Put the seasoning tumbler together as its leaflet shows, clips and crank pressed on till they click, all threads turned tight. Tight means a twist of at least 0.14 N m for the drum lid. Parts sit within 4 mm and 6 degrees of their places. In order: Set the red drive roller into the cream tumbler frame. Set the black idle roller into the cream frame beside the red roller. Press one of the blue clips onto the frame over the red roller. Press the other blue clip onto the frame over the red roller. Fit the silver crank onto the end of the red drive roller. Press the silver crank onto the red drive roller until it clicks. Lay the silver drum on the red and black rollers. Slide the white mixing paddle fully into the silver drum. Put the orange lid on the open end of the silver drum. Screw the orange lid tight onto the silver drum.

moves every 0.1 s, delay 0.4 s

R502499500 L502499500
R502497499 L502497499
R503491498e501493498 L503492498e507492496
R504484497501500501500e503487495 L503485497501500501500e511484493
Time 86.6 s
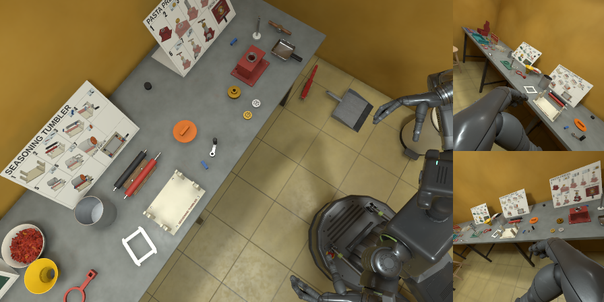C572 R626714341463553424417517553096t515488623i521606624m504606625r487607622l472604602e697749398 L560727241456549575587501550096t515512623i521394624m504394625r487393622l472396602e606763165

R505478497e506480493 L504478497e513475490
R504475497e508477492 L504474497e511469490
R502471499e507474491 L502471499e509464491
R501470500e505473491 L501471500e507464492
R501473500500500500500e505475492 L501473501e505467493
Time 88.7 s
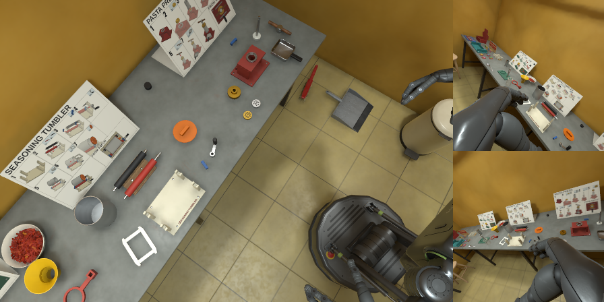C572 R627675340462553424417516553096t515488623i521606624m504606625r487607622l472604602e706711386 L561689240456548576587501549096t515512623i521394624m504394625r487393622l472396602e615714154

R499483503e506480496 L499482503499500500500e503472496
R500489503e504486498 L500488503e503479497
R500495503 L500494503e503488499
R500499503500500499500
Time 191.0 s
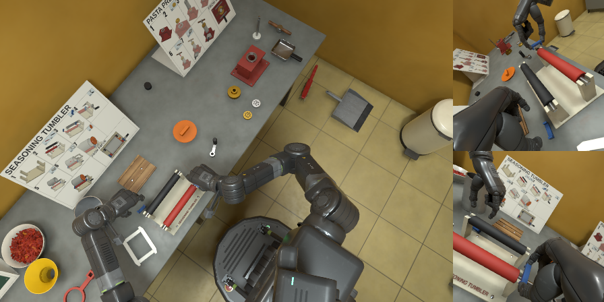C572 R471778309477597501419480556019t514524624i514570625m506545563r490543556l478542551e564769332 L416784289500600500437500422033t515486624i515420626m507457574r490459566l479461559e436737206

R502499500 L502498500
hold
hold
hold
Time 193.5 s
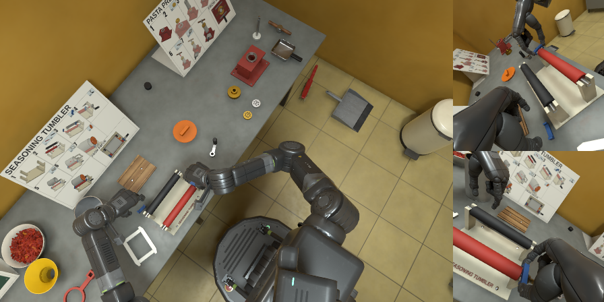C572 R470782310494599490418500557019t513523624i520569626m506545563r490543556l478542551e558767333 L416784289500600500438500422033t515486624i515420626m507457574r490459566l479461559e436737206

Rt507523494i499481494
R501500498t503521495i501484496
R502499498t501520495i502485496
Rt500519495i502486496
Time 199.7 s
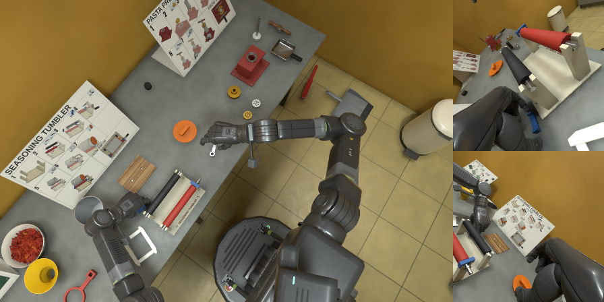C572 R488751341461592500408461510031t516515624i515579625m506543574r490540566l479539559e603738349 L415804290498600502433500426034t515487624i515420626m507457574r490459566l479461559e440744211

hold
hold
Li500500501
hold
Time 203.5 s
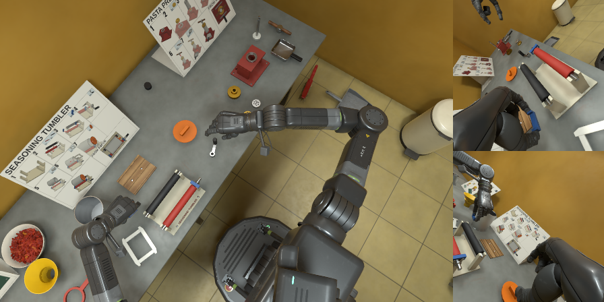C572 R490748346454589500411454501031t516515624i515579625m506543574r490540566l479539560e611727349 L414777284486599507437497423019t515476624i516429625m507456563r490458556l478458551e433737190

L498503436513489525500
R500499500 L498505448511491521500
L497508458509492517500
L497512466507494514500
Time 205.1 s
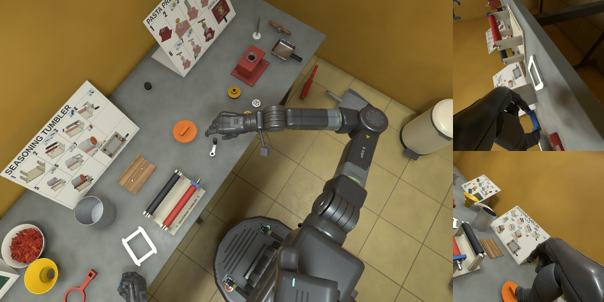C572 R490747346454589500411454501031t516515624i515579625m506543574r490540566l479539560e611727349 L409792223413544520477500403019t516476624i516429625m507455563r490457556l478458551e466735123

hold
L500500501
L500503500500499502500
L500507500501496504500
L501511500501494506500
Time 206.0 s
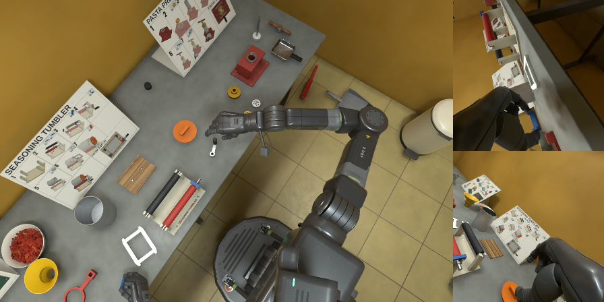C572 R490747346454589500411454501031t516515624i515579625m506543574r490540566l479539560e611727349 L409795222410541517481500402019t516476624i516429625m507455563r490457556l478458551e468739123

L500512501501496503500
L500509501
L499506500
L499504500
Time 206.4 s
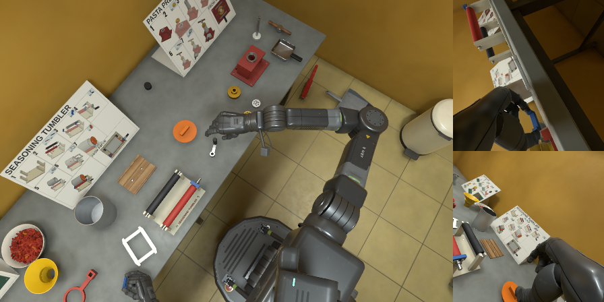C572 R490747346454589500411454501031t516515624i515579625m506543574r490540566l479539560e611727349 L409801222406532509490500400019t516476624i516429625m507455563r490457556l478458551e476752126

hold
hold
hold
Lt503478494i502521494
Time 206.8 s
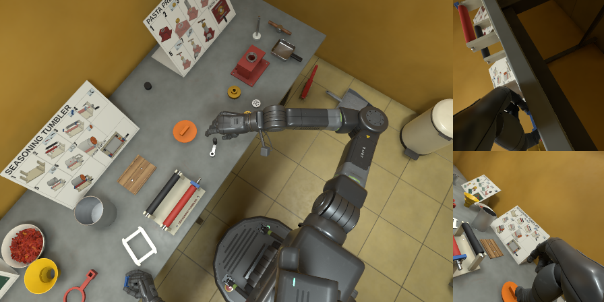C572 R490747346454589500411454501031t516515624i515579625m506543574r490540566l479539560e611727349 L409804222405530507493500400019t516476624i516429625m507455563r490457556l478458551e480757128

L499501500t501491498i500508498
Lt500501500i501500500
L499500500t500501500i501499500
L499499500t501502500i501499500
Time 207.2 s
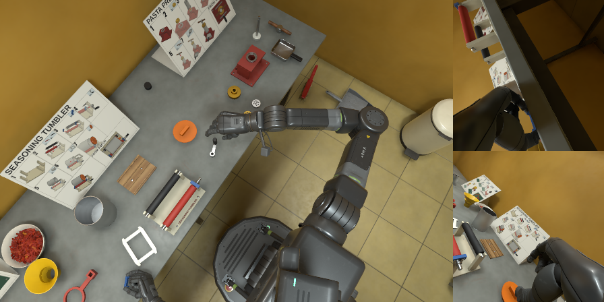C572 R491747346454589501411454501031t516515624i515579625m506543574r490540566l479539560e611727349 L410804222405529507493500400019t516476624i516430625m507455563r490457556l478458551e480758128

Li500498500
Lt500506500i500495500m500500501r500500501l500500501
L499499501500500499500t499508500i499492500m500501505r500502504l501502503
L499498501499500495500i499495500m500500506r500501503l501502505
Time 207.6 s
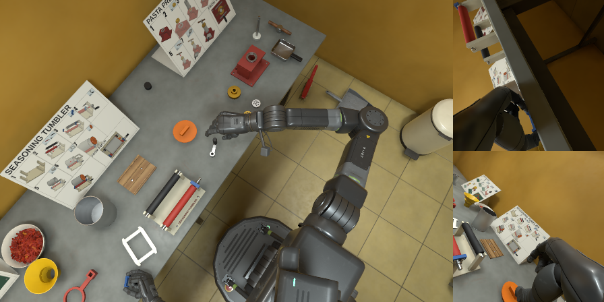C572 R490747346454589500411454501031t516515624i515579625m506543574r490540566l479539560e611727349 L410804222405530507493500400022t516478624i516427625m507455563r490457556l478458551e480757128

L499497501499500491500m500500506r500502506l500501503
L498495500499500485500m500500505
L498495500498500481500m500501504r500500504l500500502
L497494500498500477500m500501503r500500502
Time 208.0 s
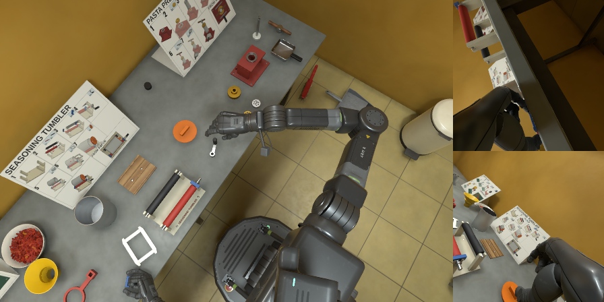C572 R490747346454589500411454501031t516515624i515579625m506543574r490540566l479539560e611727349 L409804222405531507493500400032t516485624i515421625m507456566r490459558l478460553e480757128

L497496500497500475500r500500502
L497496500497500474500r500500502l500500502
L497496499498499474500
L497497499498499475500
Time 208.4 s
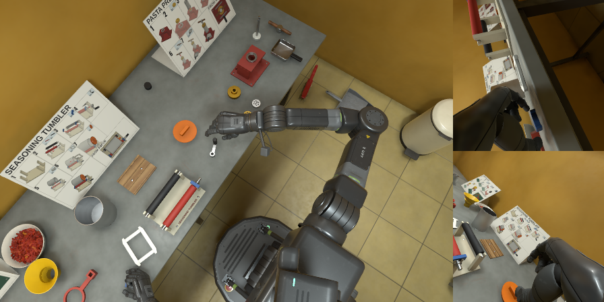C572 R490747346454589501411454501031t516515624i515579625m506543574r490540566l479539560e611727349 L409803222413549506493500400034t515487624i515420625m507456573r490460564l478460556e471748127

L497497499498499476500l501500501
L497497500498500478500m500500501
L497497501499499478500
L497498501499499478500l500501501
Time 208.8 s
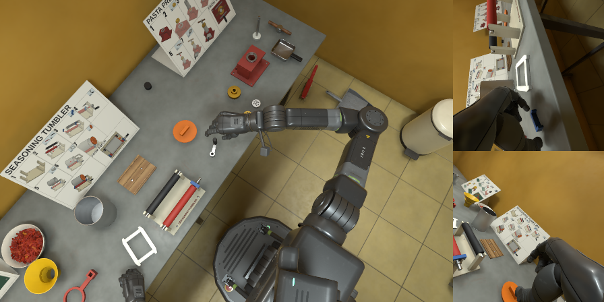C572 R490747346454589501411454501031t516515624i515579625m506543574r490540566l479539560e611727349 L409803222431572505492499400034t515487624i515420625m507456574r490460566l478460558e458734128

L497498501499500477500
L497498502498500475500e488502515
L497499502498500474500
L497499502498500474500
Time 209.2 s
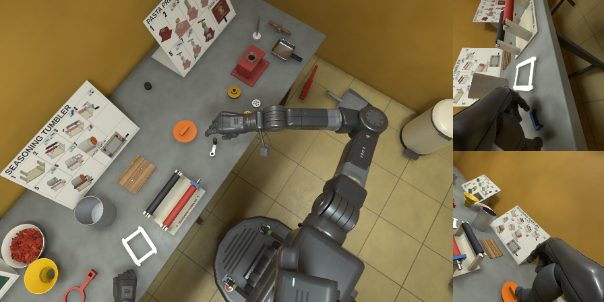C572 R490747346454589501411454501031t516515624i515579625m506543574r490540566l479539560e611727349 L409803222459591502493499400034t515487624i515420625m507456574r490460566l479460559e452726131

L497500502498500474500
L496499502498500475500
L497500501499500478500
L497500500499500481500
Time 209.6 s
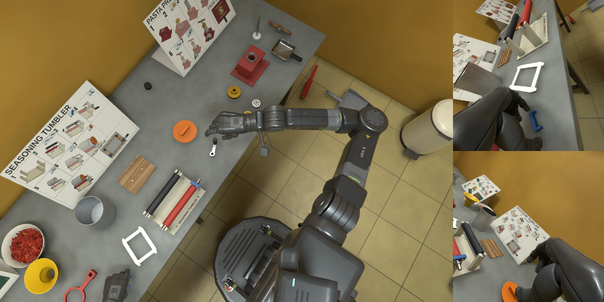C572 R490747346454589501411454501031t516515624i515579625m506543574r490540566l479539560e611727349 L408803222490599500493499400034t515487624i515420625m507456574r490460566l478461560e448727136

L498500500499500486500
L499499501499500491500
L500500500499500496500
hold
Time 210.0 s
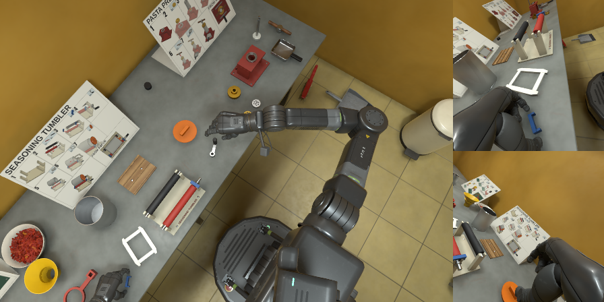C572 R490747346454589500411454501031t516515624i515579625m506543574r490540566l479539560e611727349 L408803222521598499493500400034t515487624i515420625m507456574r490460566l478461560e444732145

hold
hold
L500499500
hold
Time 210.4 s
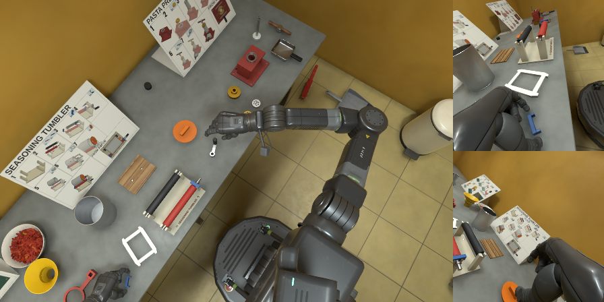C572 R490747346454589500411454501031t516515624i515579625m506543574r490540566l479539560e611727349 L408803222532595498493500400034t515487624i515420625m507456574r490460566l478461560e442735150

hold
L500500500
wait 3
L500500500500500499500
L500501500500501497500
L499502500500501496500
L499502501500501496500
hold
hold
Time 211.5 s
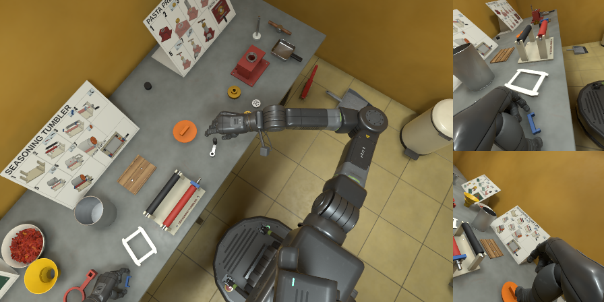C572 R490747346454589500411454501031t516515624i515579625m506543574r490540566l479539560e611727349 L408804222533594498493500400034t515487624i515420625m507456574r490460566l478461560e441735150

hold
Lt499494500i500505500
Lt499489500i500511500
Lt500488500i500512500
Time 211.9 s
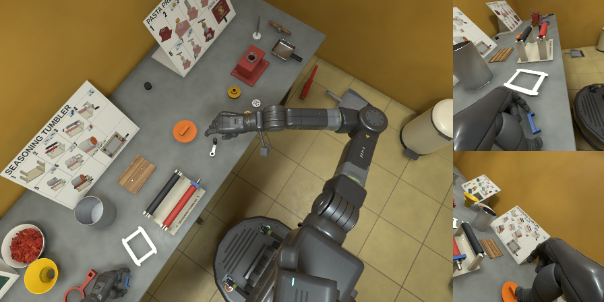C572 R490747346454589500411454501031t516515624i515579625m506543574r490540566l479539560e611727349 L408804222537593497492500400034t515487624i515420625m507456574r490460566l478461560e441737153

Lt500498500i500502500l500500499
Lt501490498i502509498m500500498r500500498l501499498
Lt501483496i502517496m500500497r500500497l501500497
Lt501485497i502515497m500500497r500500497l501499497
Lt500490498i501510498m500500497r500500497
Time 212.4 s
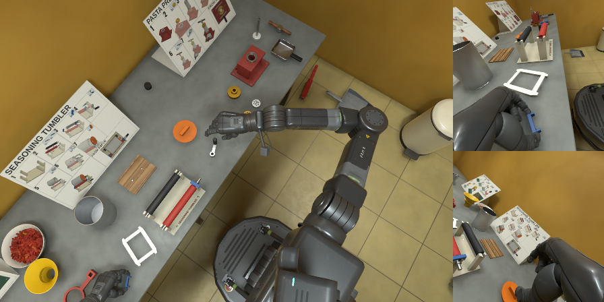C572 R490747346454589500411454501031t516515624i515579625m506543574r490540566l479539560e611727349 L408804222537593497491500400021t515479624i515429625m507456574r490460566l478461560e441737153

Lm500500497r500500497l501500498
Lm500500497r500500497l500500498
Lt501490498m500500497r500500497l500500498
hold
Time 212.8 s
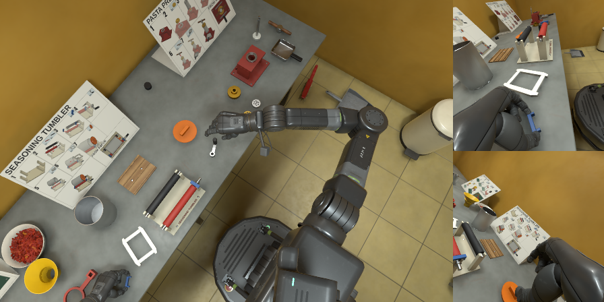C572 R490747346454589500411454501031t516515624i515579625m506543574r490540566l479539560e611727349 L408804222537593497491500400020t515478624i515430625m507456571r490460563l479460557e441737153

Lm500500497r500499497l500499498
hold
L500498499m500500497l500499498
L501497499500500501500
L501494500500500504500m500499498r499499499l500499499
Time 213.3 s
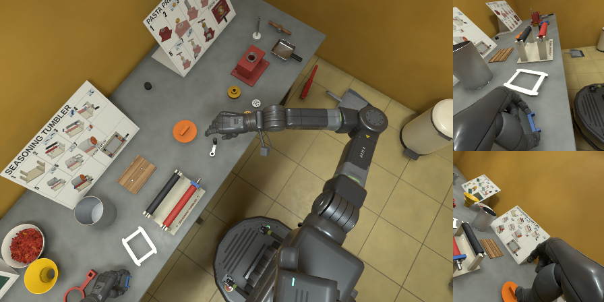C572 R490747346454589500411454501031t516515624i515579625m506543574r490540566l479539560e611727349 L408804222537593497491500400020t515478624i515430625m507456567r490460559l479460554e441737153

L502492500501500508500
L502492500501500513500
L503493499502500518500r500499499
L503494499502500521500
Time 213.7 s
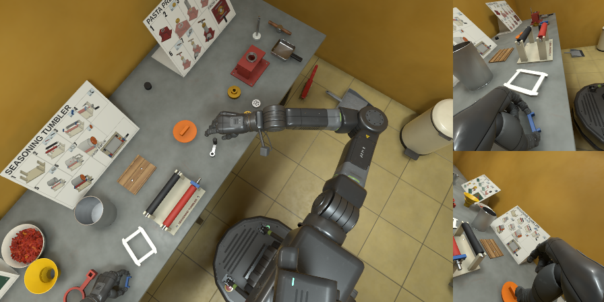C572 R490747346454589500411454501031t516515624i515579625m506543574r490540566l479539560e611727349 L408804222536593497491500400020t515478624i515430625m507456564r490459557l478459552e441736153

L504495499503500524500
L504496499503500525500
L504497499503500526500
L503498499502500526500
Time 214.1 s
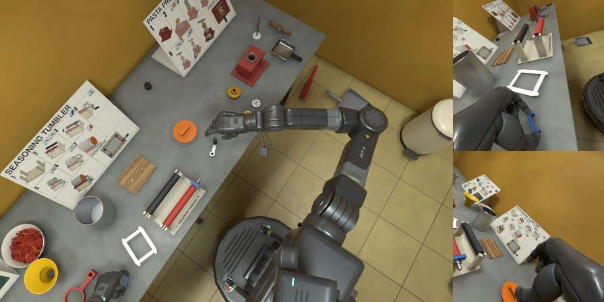C572 R490747346454589500411454501031t516515624i515579625m506543574r490540566l479539560e611727349 L408801222518598498491500400020t515478624i515430625m507455563r490458556l478458551e443733146

L504499499502500526500
L504499500503500525500
L504500500503500523500
L503500501502501522500
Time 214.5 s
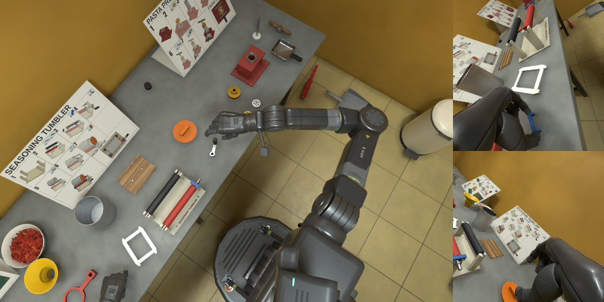C572 R490747346454589500411454501031t516515624i515579625m506543574r490540566l479539560e611727349 L408800222484599501491500400020t515478624i515430625m507455563r490457556l478458551e448727136

L502500500502501522500e512511491
L502500501502501522500
L502501500503500523500t501489498e519526491
L501500501503500525500t501488497i501512497
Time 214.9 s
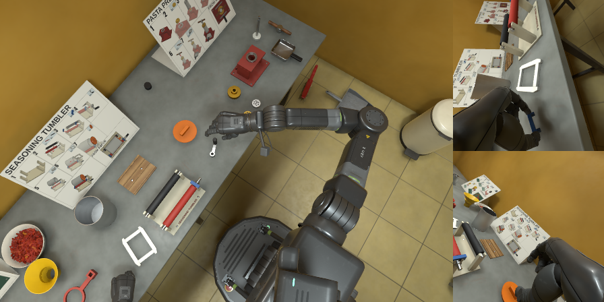C572 R490747346454589500411454501031t516515624i515579625m506543574r490540566l479539560e611727349 L408800222454589504492500400020t515478624i515430625m507455563r490457556l478458551e452724131

L501502499502500524500t501489498i501511498
L500501500502500522500t501488497i502512497e526532495
L500501499501500517500t501490498i502510498
L500501499501500512500
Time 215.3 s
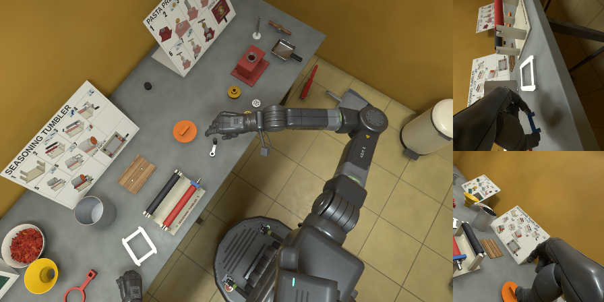C572 R490747346454589500411454501031t516515624i515579625m506543574r490540566l479539560e611727349 L408799223433574506491500400020t515478624i515430625m507455563r490457556l478458551e457730128

L500500500500500507500
hold
L499500501500500501500
hold
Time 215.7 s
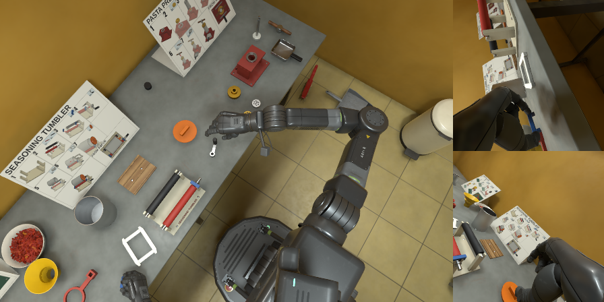C572 R490747346454589501411454501031t516515624i515579625m506543574r490540566l479539560e611727349 L408799222414551508491500400020t515478624i516430625m507455563r490457556l478458551e466742126

L500500500
L500500500
L500503500
L500506500500500501500
